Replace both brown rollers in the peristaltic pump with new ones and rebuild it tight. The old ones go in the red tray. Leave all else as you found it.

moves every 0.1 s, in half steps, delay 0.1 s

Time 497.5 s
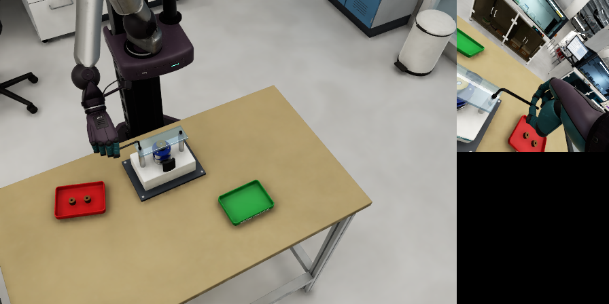C552 R434765452504598481544481412000t518537605i520551607m507545562r490543556l478542551e419669557

R501498499499496499500
R496498507499510499500
R492498514499522499500
R489498523500532500500
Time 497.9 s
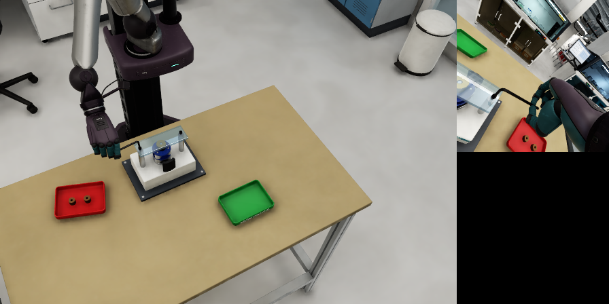C552 R434765452504598480542480411000t518537605i520551607m507545562r490543556l478542551e419669557

R486500528500540500500
R487500533500546500500
R487500535500548500500
R490500533500546503500
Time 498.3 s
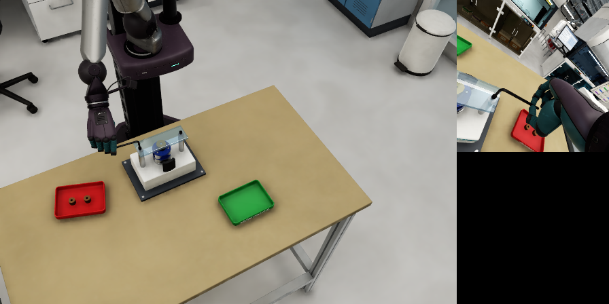C552 R432766457500598480520480404000t518537605i520551607m507545562r490543556l478542551e424666562

R493500530500542503500
R496498527499536501500
R496498524500530500500
R494498520500526500500
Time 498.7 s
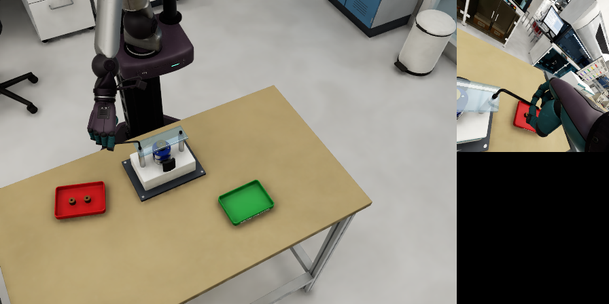C552 R431766461495598480499480402000t518537605i520551607m507545562r490543556l478542551e436663566

R497500517500522500500
R496498516500520500500
R497498517500520500500
R497500520500520500500
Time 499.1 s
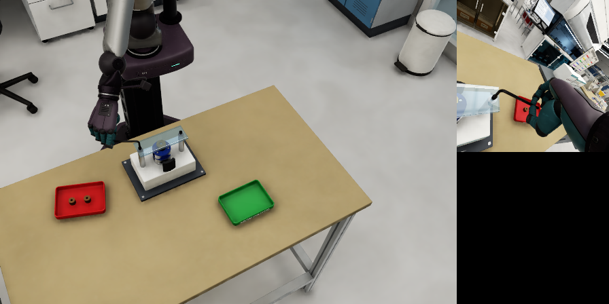C552 R430766463493598482486481403000t518538605i520551608m507545562r490543556l478542551e447663567

R497498520500520500500
R499498516499516501500
R499496510
hold
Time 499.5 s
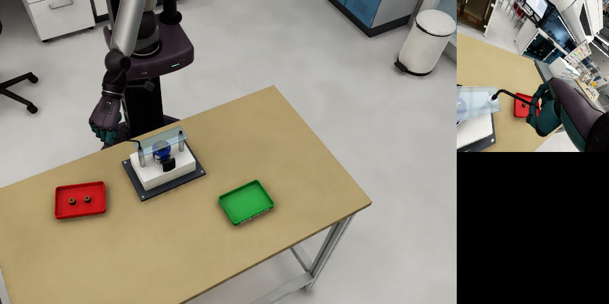C552 R431765465491598482478480405000t518538606i520551608m507545562r490543556l478542551e458665568

hold
hold
hold
R497504500503492500500
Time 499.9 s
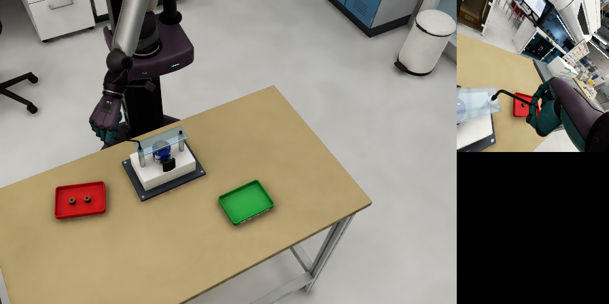C552 R431765465491598482478480405000t518538606i520551608m507545562r490543556l478542551e459665568

R497502494501484499500
R497502492500480500500
R497498489500478500500
R499494490499482501500
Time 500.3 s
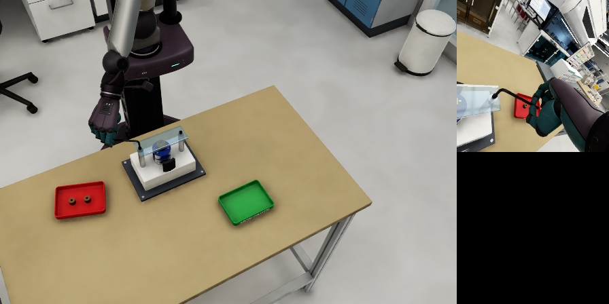C552 R430766464492598482486481403000t518538605i520551608m507545562r490543556l478542551e449663566

R499492493
hold
hold
hold
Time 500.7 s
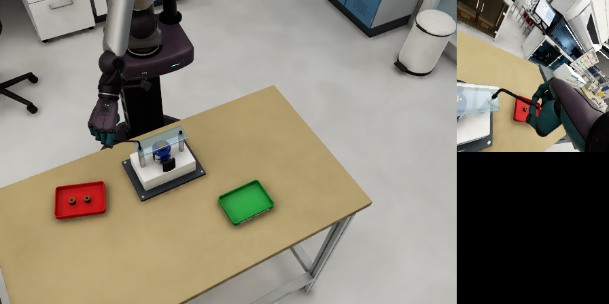C552 R431766463493598481491481402000t518537606i520551608m507545562r490543556l478542551e445663567

hold
R497502506500504500500
R496500510500512500500
R497502514500516500500
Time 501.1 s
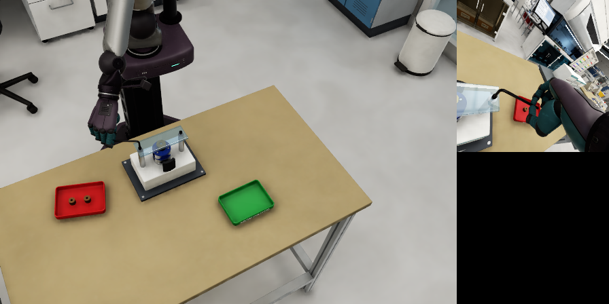C552 R430766463492598481489481403000t518537606i520551608m507545562r490543556l478542551e446663567

R499500516500518500500
R500500517500520500500e571508505
R500498520500524500500e589516507
R500498523500528500500e608524508
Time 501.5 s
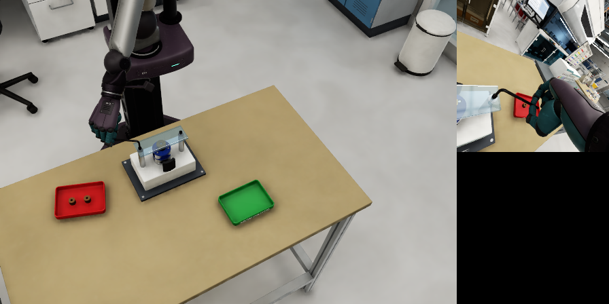C552 R430766465491598482478481404000t518538605i520551608m507545562r490543556l478542551e458664567

R501498527500534500500e633538508
R504498533500538500500e658560511
R506498534499542501500
R510496535499546501500
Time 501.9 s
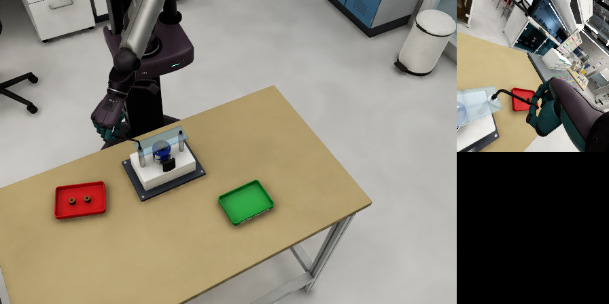C552 R431766469488598485460481410000t518538605i520552608m507545562r490543556l478542551e481672569

R513496535499546501500
R514496534500548500500
R517498534500548500500
R517500534500548500500
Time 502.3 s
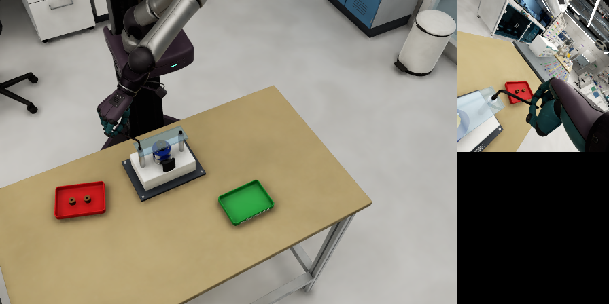C552 R433765474484598488438480424000t518538606i520552608m507545562r490543556l478542551e507693570

R518500532500548500500
R520500531500548500500i503486489
R523500528500548500500
R526500528501548501500
